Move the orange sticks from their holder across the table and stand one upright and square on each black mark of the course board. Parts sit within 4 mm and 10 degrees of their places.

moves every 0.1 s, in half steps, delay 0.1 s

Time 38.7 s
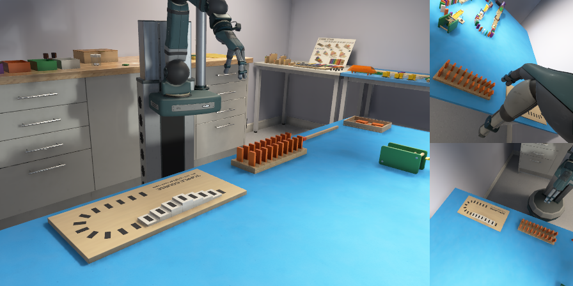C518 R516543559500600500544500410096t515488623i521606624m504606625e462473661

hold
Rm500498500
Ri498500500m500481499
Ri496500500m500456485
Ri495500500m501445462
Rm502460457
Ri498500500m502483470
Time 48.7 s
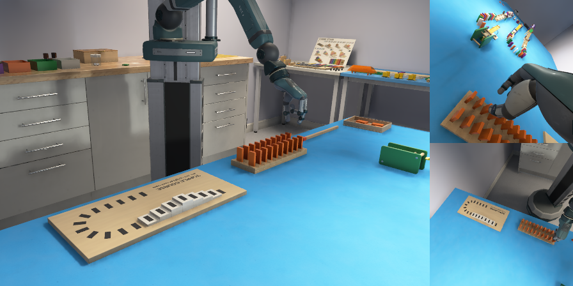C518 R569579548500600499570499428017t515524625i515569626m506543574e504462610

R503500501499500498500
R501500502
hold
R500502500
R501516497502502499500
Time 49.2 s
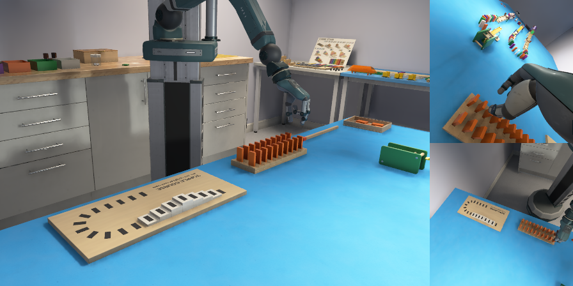C518 R570580548501600499570498429017t515524625i515569626m506543574e505462610

R503534493502504499500
R501556495
R501566497
R497556499
R498536501
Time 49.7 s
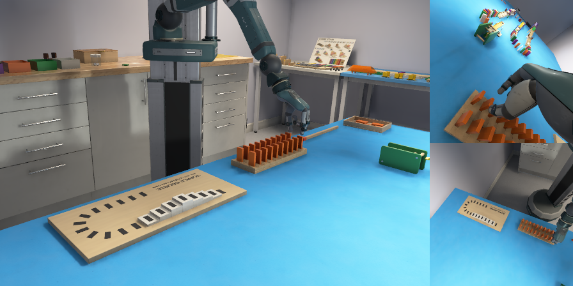C518 R570593548501600500569499427017t515524625i515569626m506543574e507473607

R500520500
R500512500
hold
hold
Rt500507500i500494500
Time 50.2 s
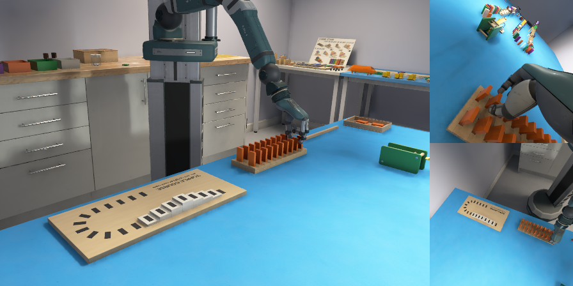C518 R570596547502600500569499427017t515524625i515569626m506543574e508476606

hold
Rt500507500i500494500
Rt500506500i500494500
Rt501504499i501495499
Rt501504498i501495498m500500497
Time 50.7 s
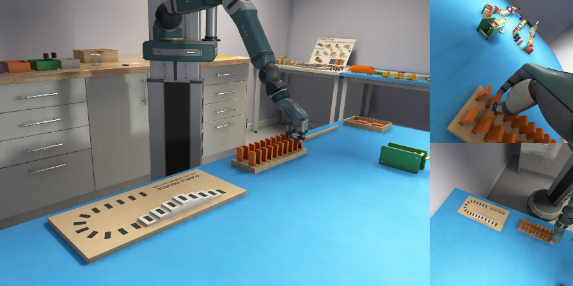C518 R570596547502600500569499427008t515530625i515563626m506543574e508475606

hold
Rm500500497
Rm500500497
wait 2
R500484500
R500466500
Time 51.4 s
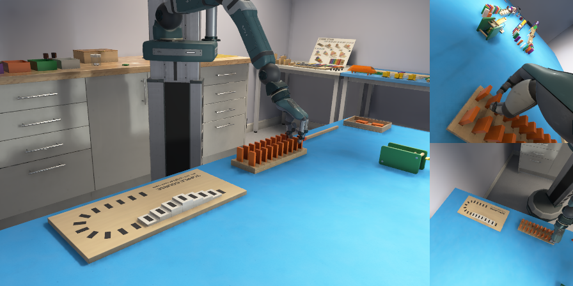C518 R570596547501600500569499427009t515530624i516563625m506544569e508475606

R500438500
R498422501
R493434504
R486460511500502500500
R472482519
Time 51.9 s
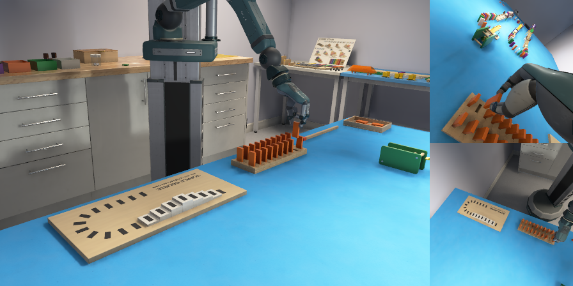C518 R569580548502600499568498427009t515530624i516563625m506544569e504462610

R463494527
R463498527500502500500
R470500520
R481500511
R493500504
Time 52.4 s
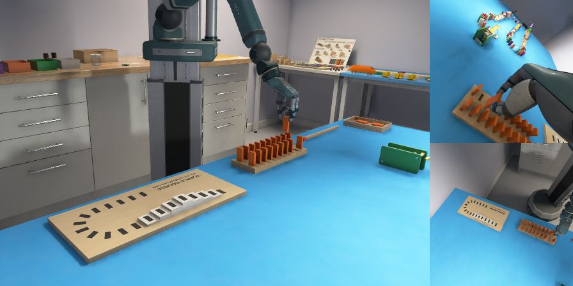C518 R561579554502600499568498426009t515530624i516563625m506544569e501456611

hold
hold
R501500502 B502500498
B508500495
B516500490
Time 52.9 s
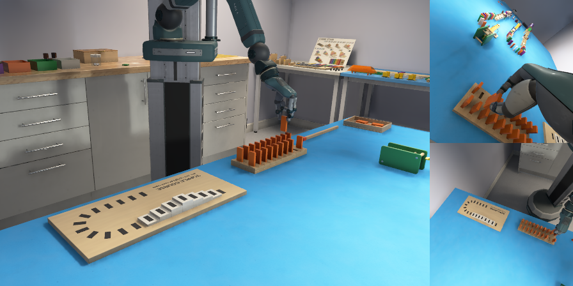C518 R560579553502600499567498426009t515530624i516563625m506544569e501456610

B525500485
B534499479
R498500497 B542499475
B549499472
B555498469
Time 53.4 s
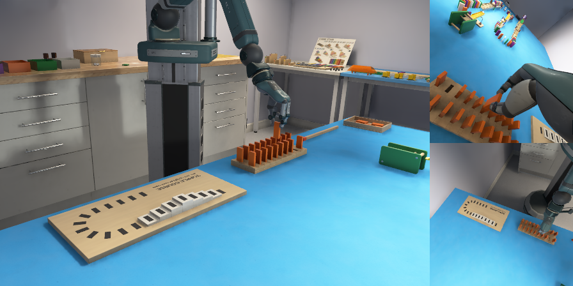C518 R546579521502600499560498420009t515530624i516563625m506544569e493456587

B561498464
B565498462
B569497460
B571497458
B573497459
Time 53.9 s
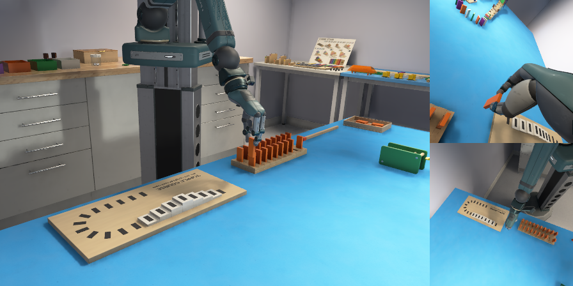C518 R516579474502600499548498412009t515530624i516563625m506544569e475456548

B573497459
B572497459
B569497460
B566498462
B562498465
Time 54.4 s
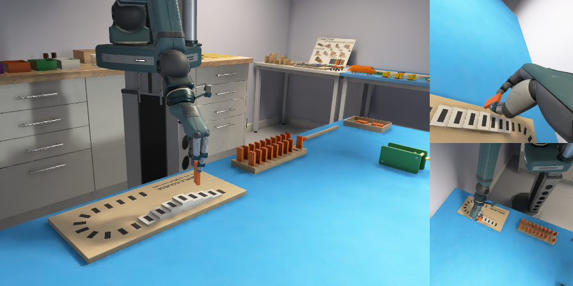C518 R483579434502600499536498407009t515530624i516563625m506544569e449456509

B557498467
B551498470
B544499476
B536499480
B527499484
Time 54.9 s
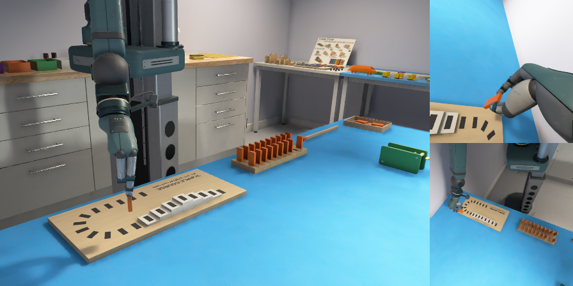C518 R453579405502600499525498403009t515530624i516563625m506544569e429456485

R501500502 B519499489
B511500495
hold
R501498502
hold
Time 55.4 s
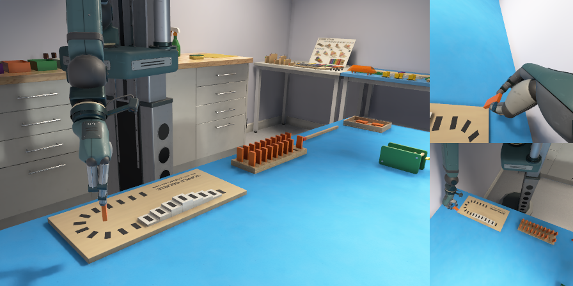C518 R449579401502600498524498403009t515530624i516563625m506544569e424456480

hold
hold
hold
hold
R498500508
R496500516
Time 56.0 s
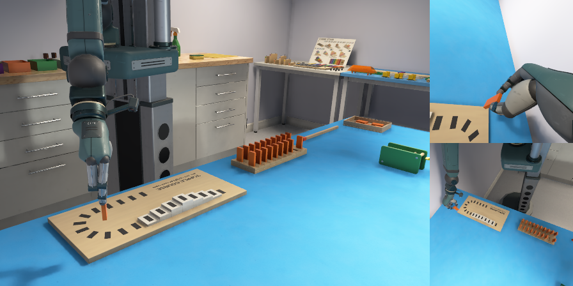C518 R449579402502600498524498403009t515530624i516563625m506544569e424456480

R492498530498498501500
R491498540
R492500542
R493504535501498502500
R495518519
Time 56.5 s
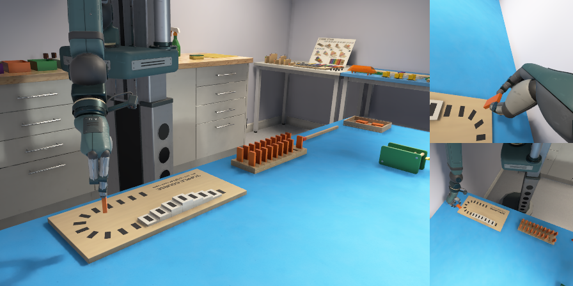C518 R447579410501600498525497403009t515530624i516563625m506544569e424451482

R498536508
R501554502
R502562499
R500552500
R498536501
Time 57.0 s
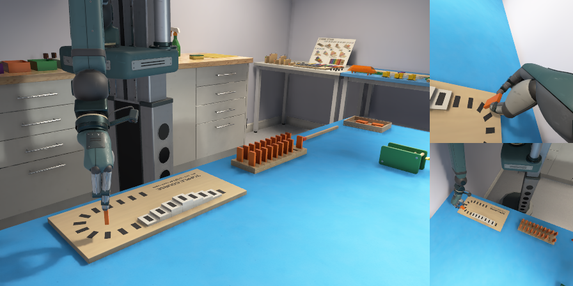C518 R446591412500600498526498403009t515530624i516563625m506544569e425461478

R498520501
R498510501
R500504500
hold
hold
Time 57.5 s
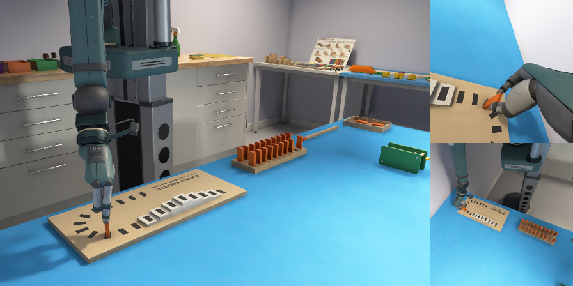C518 R446595412501600498526498403009t515530624i516563625m506544569e425463476

hold
Rt500502500i500498500
Rt500501500i500499500
Rt500498500i500502500
Rt500496500i500504500
Rt500495500i500505500
Rt500497500m500500501
Rm500500502
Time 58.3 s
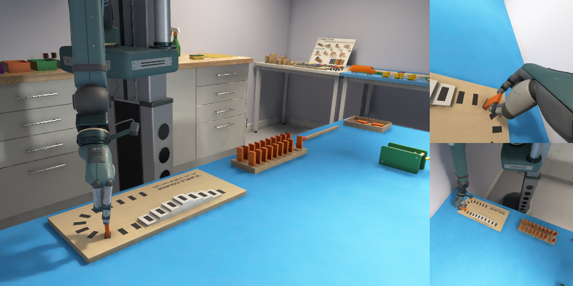C518 R446595412501600498526498403016t515525625i516568626m506544569e425463476

hold
Rm500500502
Rm500500502
R500492500m500500502
R500478500m500500502
R502468503498498501500t500506500i499494500m500500502
R506468510499496503500
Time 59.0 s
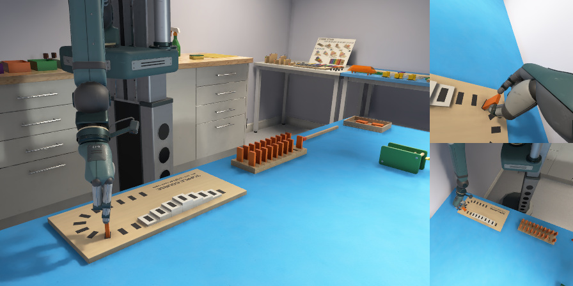C518 R446591412500600497526497404015t515526625i515568626m506543573e425460478

R514478520500490504500t500505500i500494500
R524488528499484505500t501503499i501495499
R535498540496478509500t500501500i500499500
R544500551495472512500
R548500557495470512500i500501500
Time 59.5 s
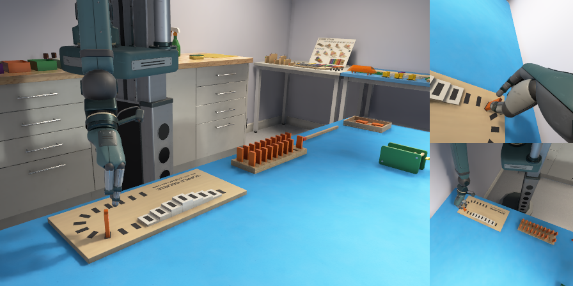C518 R452588419495600495539497408007t515531624i515562626m507543574e429455482

R547500560494468513500
R549500559493468511500
R549500559493468511500
R549502559493468511500
R547502560492468510500
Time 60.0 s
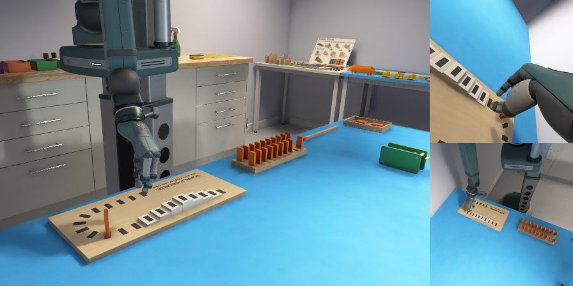C518 R464588434486598486564498423007t515531625i516562625m506543574e438453487

R547500560492468510500
R547500560491468508500
R547500560491468508500
R547502560491468508500
R547502560488468507500
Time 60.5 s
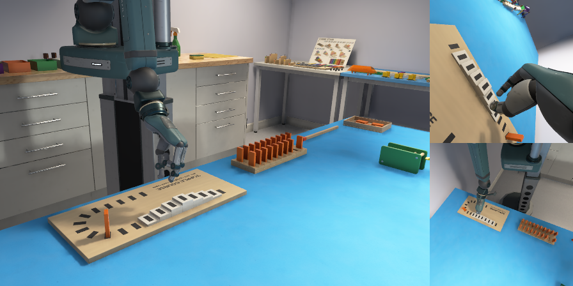C518 R475588449484595473584498445007t515531625i516562625m506543574e447451493

R547502563487468505500
R546502561489470504500
R543500556489472504500
R537500550490476503500
R529500541492480502500
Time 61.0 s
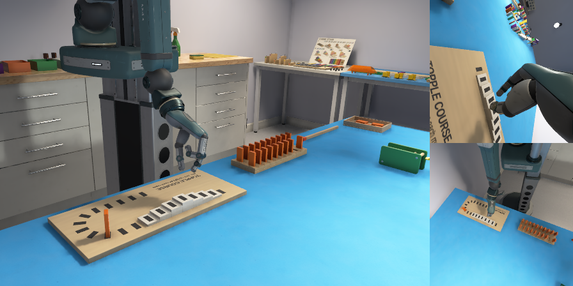C518 R487588465489590457596498472007t515531625i516562625m506543574e456452500

R520502525497488502500
R509500511498494501500
hold
R501500502
R501500502
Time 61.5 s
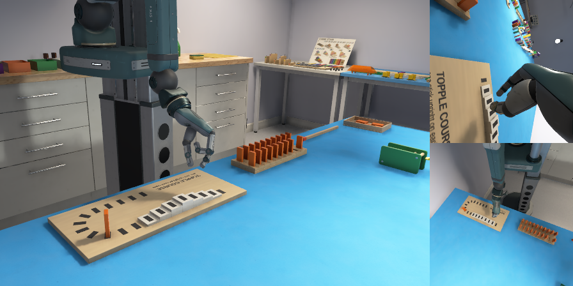C518 R490588468491589455598499478007t515531625i516562625m506543574e458453502

hold
B500500501
B502500507
B507500518
B512500531
R500500500 B516501544
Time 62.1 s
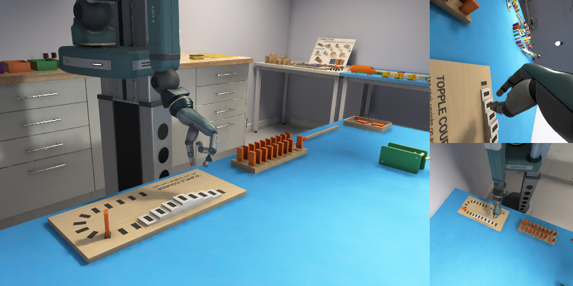C518 R494588470494589454599499484007t515531625i516562625m506543574e459453502

B519501555
B523501563
R500500500 B526502570
R500500500 B528502576
B528502577
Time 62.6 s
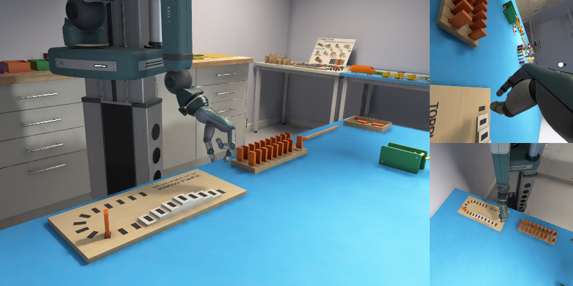C518 R508588480504589454600498507007t515531625i516562625m506543574e468453504

R501500502 B528502577
B528502576
B526502571
B524502565
B520501557
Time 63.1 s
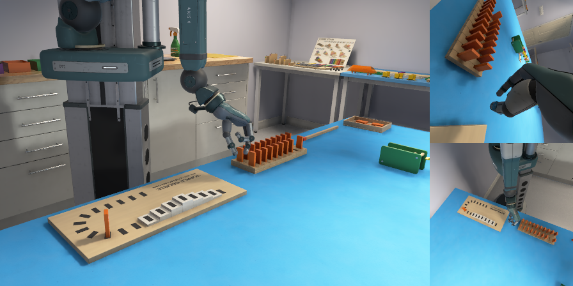C518 R521588496516589457594498533007t515531625i516562625m506543574e476453508

B517501546
B513501535
R499500498 B508501522
B503500509
hold
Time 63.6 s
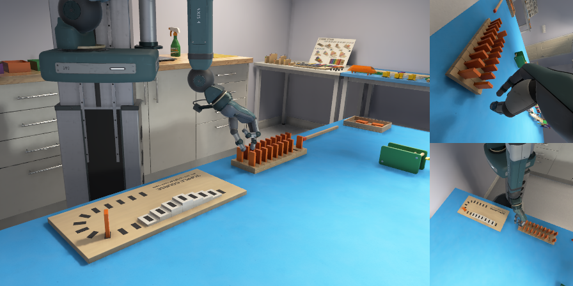C518 R525588503521589459590499543007t515531625i516562625m506543574e479453510

hold
hold
R507500508500498500500
R517500518500496500500
R530500531500492500500
